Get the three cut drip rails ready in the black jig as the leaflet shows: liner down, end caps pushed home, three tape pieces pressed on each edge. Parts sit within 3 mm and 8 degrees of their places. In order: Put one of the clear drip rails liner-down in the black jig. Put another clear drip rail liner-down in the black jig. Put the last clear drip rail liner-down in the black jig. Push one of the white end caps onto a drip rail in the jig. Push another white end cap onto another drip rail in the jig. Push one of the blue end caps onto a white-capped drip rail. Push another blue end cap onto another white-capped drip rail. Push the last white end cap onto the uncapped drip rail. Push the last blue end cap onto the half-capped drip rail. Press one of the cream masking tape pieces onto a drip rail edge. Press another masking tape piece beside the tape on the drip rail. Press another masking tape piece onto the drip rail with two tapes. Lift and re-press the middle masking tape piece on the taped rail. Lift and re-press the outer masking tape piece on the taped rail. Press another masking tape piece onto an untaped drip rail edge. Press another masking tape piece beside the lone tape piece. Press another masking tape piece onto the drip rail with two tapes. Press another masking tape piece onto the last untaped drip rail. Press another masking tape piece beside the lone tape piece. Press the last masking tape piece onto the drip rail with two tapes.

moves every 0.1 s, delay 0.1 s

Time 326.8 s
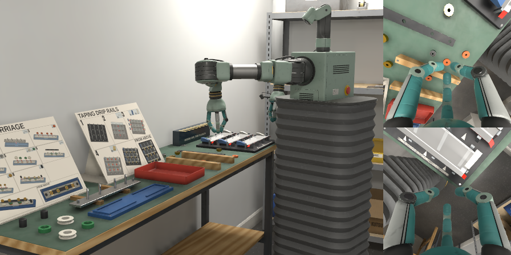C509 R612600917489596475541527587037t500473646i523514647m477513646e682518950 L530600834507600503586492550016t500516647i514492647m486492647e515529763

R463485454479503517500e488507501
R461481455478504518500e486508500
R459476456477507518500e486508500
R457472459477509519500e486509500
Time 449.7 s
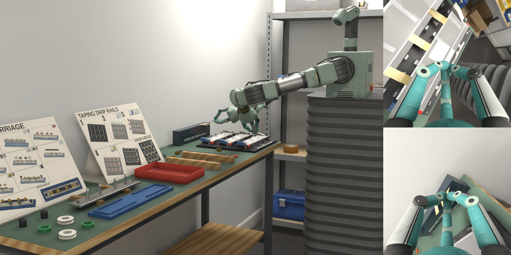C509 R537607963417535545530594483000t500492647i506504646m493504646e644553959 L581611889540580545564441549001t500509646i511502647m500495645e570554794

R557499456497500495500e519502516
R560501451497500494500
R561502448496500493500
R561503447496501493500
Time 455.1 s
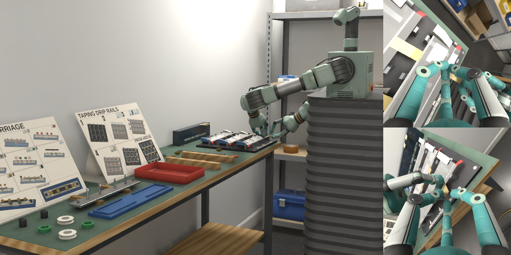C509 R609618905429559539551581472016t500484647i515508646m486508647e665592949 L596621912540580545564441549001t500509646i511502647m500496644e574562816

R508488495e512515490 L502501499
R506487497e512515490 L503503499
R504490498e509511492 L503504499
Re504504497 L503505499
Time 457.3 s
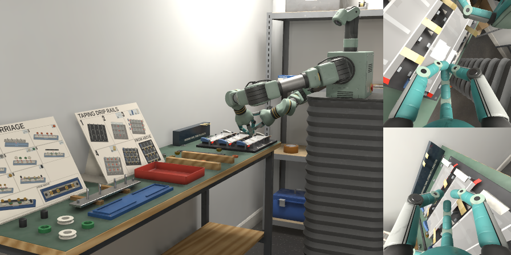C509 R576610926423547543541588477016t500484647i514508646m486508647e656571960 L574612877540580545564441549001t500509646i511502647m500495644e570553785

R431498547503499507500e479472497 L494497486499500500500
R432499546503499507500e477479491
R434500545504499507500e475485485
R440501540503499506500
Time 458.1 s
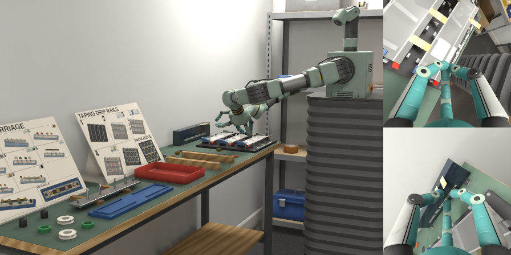C509 R536610953418534545530594483016t500484647i514508646m486508647e642558955 L571611872540580545564441550001t500509646i511502647m500495644e571552780

L501499500
hold
hold
L502499500
hold
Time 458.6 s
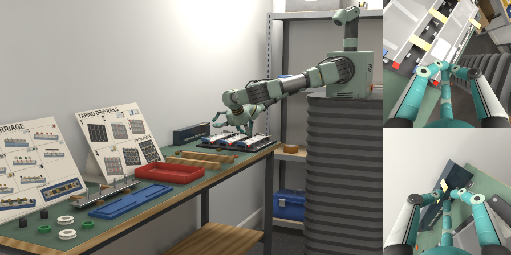C509 R534611954418535545530594483016t500484647i514508646m486508647e640558953 L571611872540580545564441550001t500509646i511502647m500495644e571552780

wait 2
R499500501
R496501503
R492503505
R490504507
R489503507
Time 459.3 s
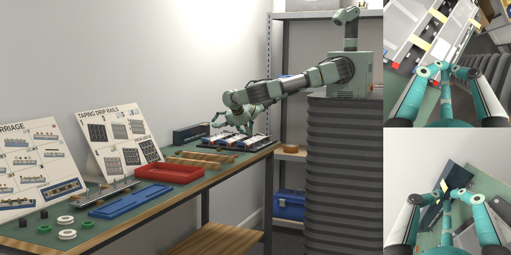C509 R532611955418535545530594483016t500484647i514508646m486508647e640558952 L571611872540580545564441550001t500509646i511502647m500495644e571552780

R489502507
R491500506
R494500505t500505499i497498500m503498500
Rt500506499i496498500m504497500
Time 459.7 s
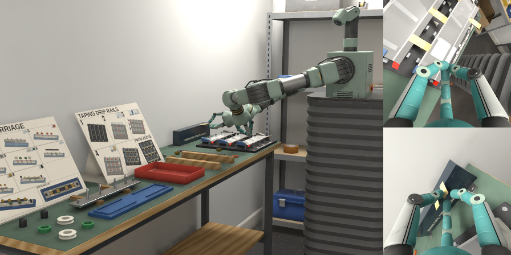C509 R528613957418535545530594483016t500484647i514508646m486508647e637559949 L571612872540580545564441550001t500509646i511502647m500495644e571552780

Ri496498500
Rt500504500i496498500m505497500
Rt500504500i496498500m505498500
Rt500499500i496497500m505497500
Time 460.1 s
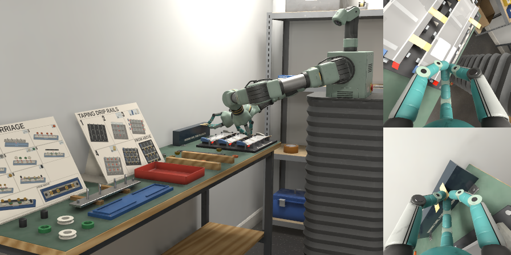C509 R527613958418535545530594483007t500489646i510506647m490506647e636559948 L571611872540580545564441550001t500509646i511502647m500495644e571552780

Ri495497500m506497499
Ri495497500m502499499
Rt500505499i497498498m505498497
Rt500508498i494496495m509496495
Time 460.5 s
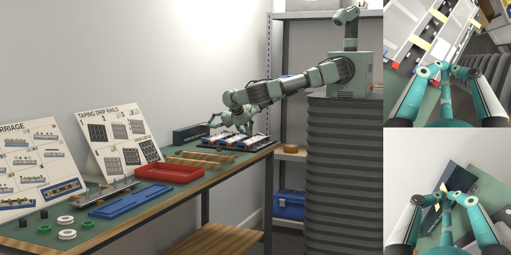C509 R527613957418535545530594483003t500488646i506504648m492504648e636559948 L571611872540580545564441550001t500509646i511502647m500495644e571552780

R501498501
R502496500t500506497
R503493500
R505487499
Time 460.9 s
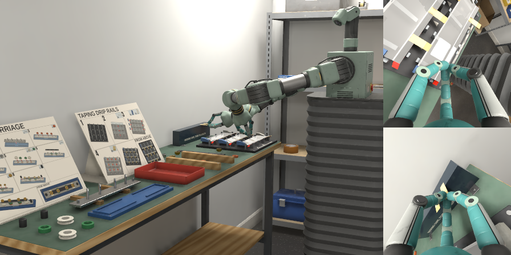C509 R527613958418534545530594483000t500491647i506504646m493504647e636559948 L571611872540580545564441550001t500509646i511502647m500495644e571552780

R509482497
R519481489
R529483481e512491518
R541490469499500498500
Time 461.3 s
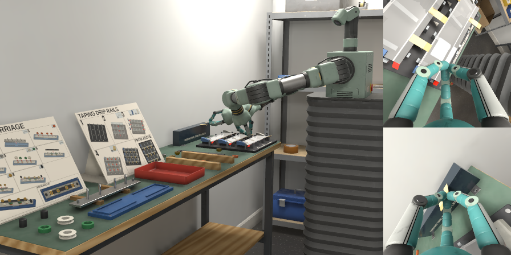C509 R529609957418535545530594483000t500491646i506504646m494504647e638557951 L571612872540580545564441550001t500509646i511502647m500495644e571552780

R549495459498500497500
R553500449497500495500
R555502444496500494500
R556502441496500493500e506516498
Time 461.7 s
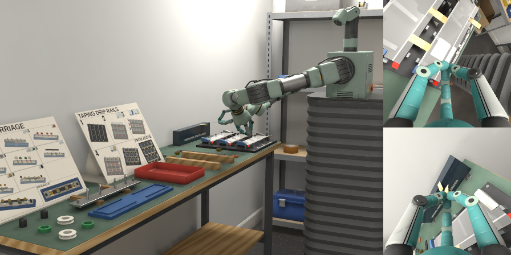C509 R543607945419538544533593481000t500491646i506504646m494504647e644557957 L571611872540580545564441550001t500509646i511502647m500495644e571552780

R556502440496500493500
R556502439497500493500
R556503439497500493500
R557504439496500493500e500537476 L504500504
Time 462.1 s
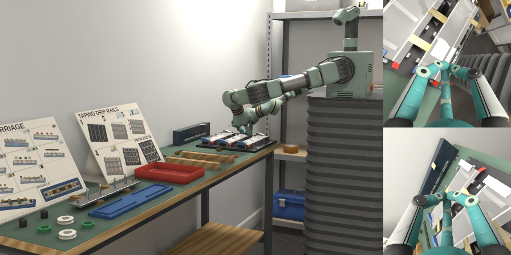C509 R560608926422546542540589477000t500491646i506504646m494504647e646563957 L571611872540580545564441550001t500509646i511502647m500495644e571552780

R556504440496501493500 L506501509
R556504440496501493500 L511502517
R553505443497500493500 L514503523
R547508450497500494500 L514503524
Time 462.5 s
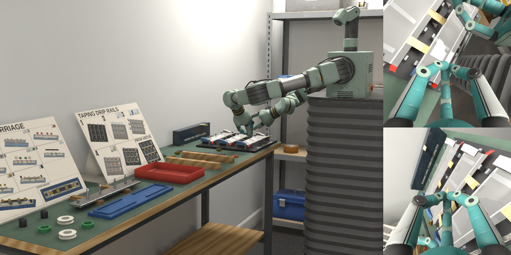C509 R578610907426554540547584474000t500491646i506504646m494504647e647576948 L572612874540580545564441550001t500509646i511502647m500495644e571552782

R539512459 L512503519
R528513472 L508501512
R518511482
R510507491
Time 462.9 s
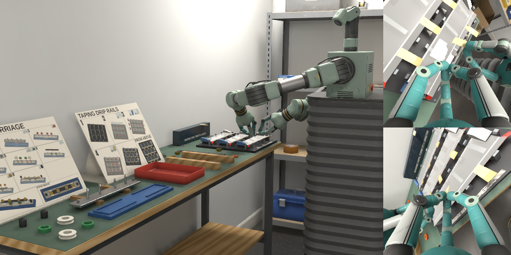C509 R591614892429559539551581472000t500491646i506504646m494504647e652593935 L576613880540580544564441550001t500509646i511502647m500495644e570554787

hold
hold
hold
hold
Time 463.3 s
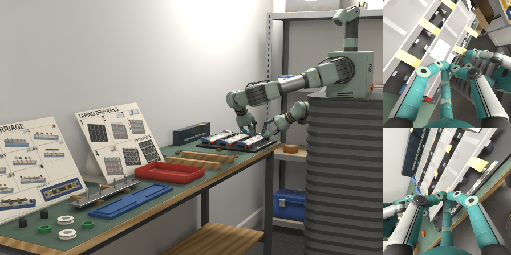C509 R593616890429559539551581472000t500491646i506504646m494504647e654596933 L576613881540580544564441550001t500509646i511502647m500495644e570554788

hold
hold
L502498501
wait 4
R503502500e496494505 L506501509
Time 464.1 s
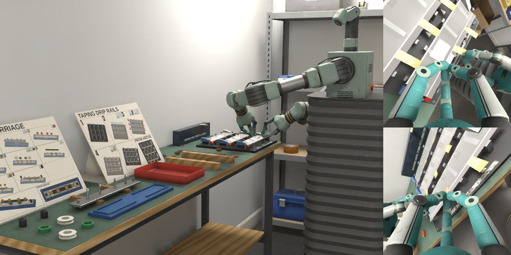C509 R593616890429559539551581472000t500491646i506504646m494504647e654596933 L576613881540580545564441550001t500509646i511502647m500495644e570554788

R505505498499499500500 L511502517
R506507498 L517505526
R506507498 L520506530
R504505498 L521507529
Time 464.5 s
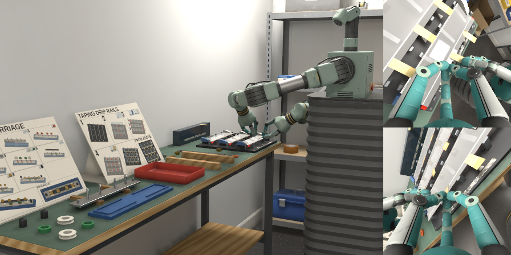C509 R594618889429559538551581471000t500491646i506504646m494504647e654595934 L579615887540580545564441549001t500509646i511502647m500495644e570555791

R504504498 L518507525
L514508517
R502501499 L510508510
L508507504
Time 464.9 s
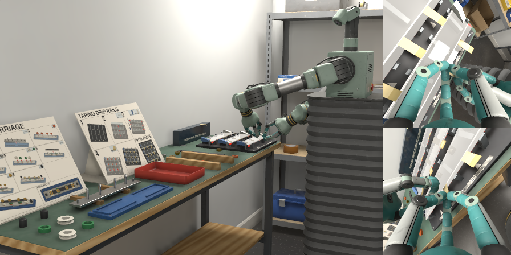C509 R595619889429559538551581471000t500491646i506504646m494504647e654595934 L585617894540580544564441550001t500509646i511502647m500495644e571558799

L505506501
L504505500
L503505499
Li495502498
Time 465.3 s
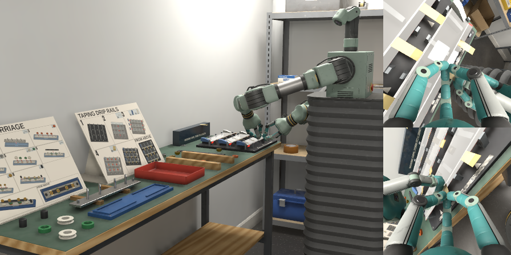C509 R595619889429559538551581471000t500491646i506504646m494504647e654595934 L586620895540580545564441550001t500509646i511502647m500495644e571559800

hold
hold
L502499500m500502500
hold
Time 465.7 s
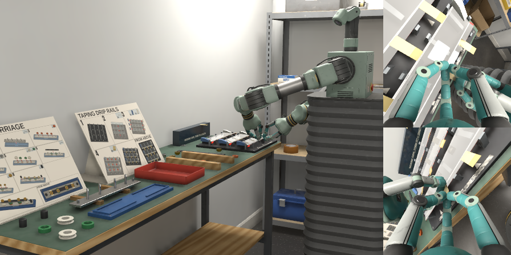C509 R595620889429559538552581471000t500491646i506504646m494504647e654595934 L586620895540580545564441550001t500509646i511502647m500495644e572560800

hold
L502500500m500502500
L502501500
hold
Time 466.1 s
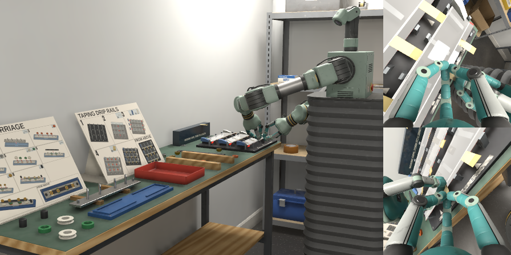C509 R595619889429559538551581471000t500491646i506504646m494504647e654595934 L586621895540580545564441550000t500509646i511502647m500496644e572560800

hold
hold
Rt500503499i497498498m504498498 L502500500
Rt500500501i499500500m501500500
Rt500498500i501501500m499501500
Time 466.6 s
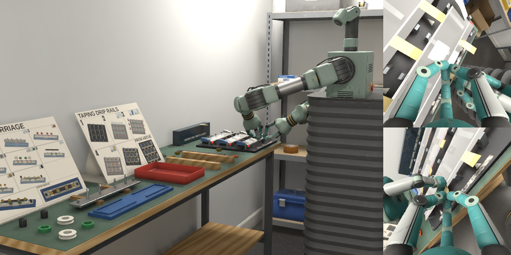C509 R595619889429559538551581471000t500491647i506504646m494504647e654595934 L586621895540580545564441550000t500509646i511503647m501496644e572560800

Rt500497500i503501500m497501500
Rt500496499i504502500m496502500
Ri504502500
Ri505502500
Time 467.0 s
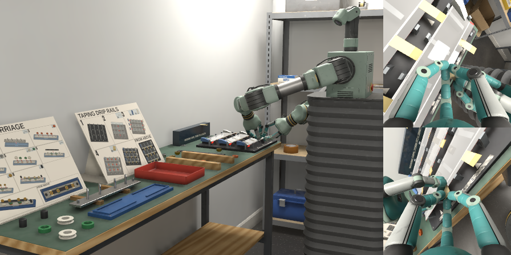C509 R595619889429559538551581471006t500487647i508505646m491506647e654595934 L586621895540580545564441550000t500509646i511503647m501496644e572560800

hold
Ri505501501
Ri505501501
R503498500t500498500i507502501m497502499
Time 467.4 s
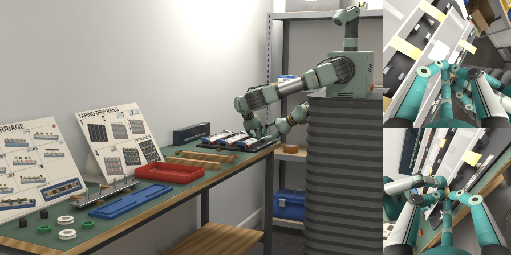C509 R595619889428559538551581471009t500486646i510507645m489506647e654595934 L586621895540580545564441550000t500509646i511503647m501496644e572560800

R504497499i505502501
R506497498i501501501
R508496496
R510495495
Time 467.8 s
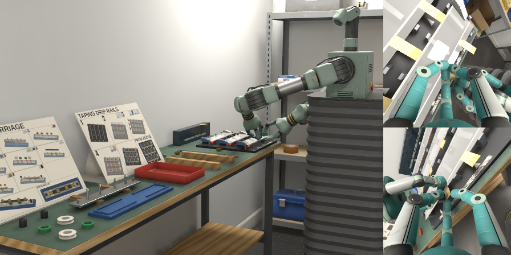C509 R596619889429559538551581471016t500484646i515508647m487508646e655596933 L586621895540580545564441550000t500509646i511503647m501496644e572560800

R512494494
R513493494
R512492494
R510490495 L502501500
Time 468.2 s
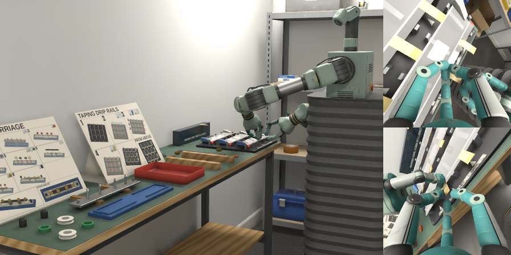C509 R599617887429559537552581471016t500484646i514508647m486508646e658600930 L586621895540580545564441550001t500509646i511503647m501496644e572560800

R507488497e511512489 L503502499
R505489498e509510491 L503504499
R503492499 L503505499
R502495500 L503505499
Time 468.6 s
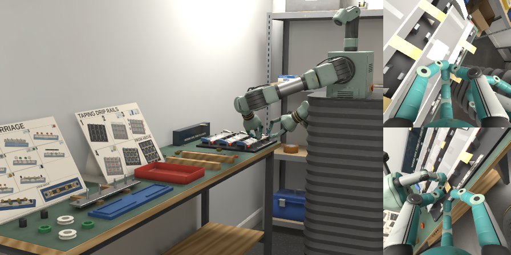C509 R601614886429559537552581471016t500484646i514508647m486508646e662604926 L586621894540580545564441549001t500509646i512503647m502497643e572560800

L503505500
hold
hold
hold
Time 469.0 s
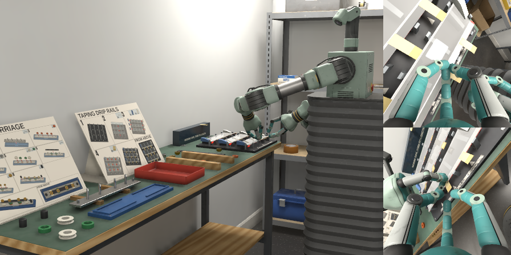C509 R601614885428559538551581471016t500484646i514508647m486508646e663605925 L586621894540580545564441549001t500510647i512504647m502498642e572561799

L502500501m497499502
L500495501
L495487497
R501498501 L489480490
R498493502e498499501 L480477474m499501500
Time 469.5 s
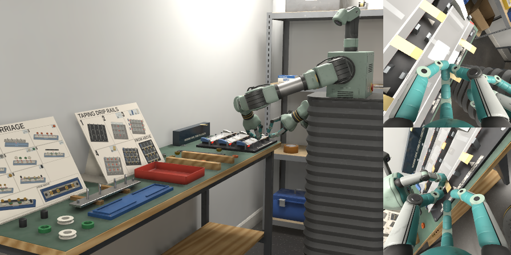C509 R601614886429559538551581471016t500484646i514508647m486508646e663605925 L586620894540580544564441550001t500509646i511503647m500496644e571560800

R493488505e497498502 L473480458
R479486516501500502500e489487515 L467485443
R465487529502500504500e477469535 L463489435
R451491542503500506500 L462491431m500502500
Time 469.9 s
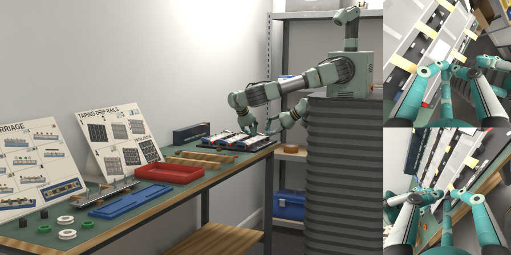C509 R598611888428558538551581472016t500484646i514508647m486508646e662605925 L576614881540580545564441550001t500509646i511503647m500496644e570555789

R442494550504500507500 L462492432
R438497555504500507500 L468493441
R437497557504500507500 L476494454
R437498557504500507500 L487495472
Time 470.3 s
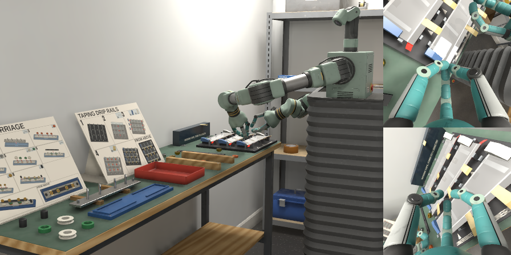C509 R579610904424551541545586475016t500484646i514508647m486508646e652588942 L564612860540580545563441550001t500509646i511503647m500496644e572551773

R437498557503500507500 L495497486
R437498557503499507500e485457517 Lm500503500
R437498557504499507500e484462510
R438499556504499507500e483469502
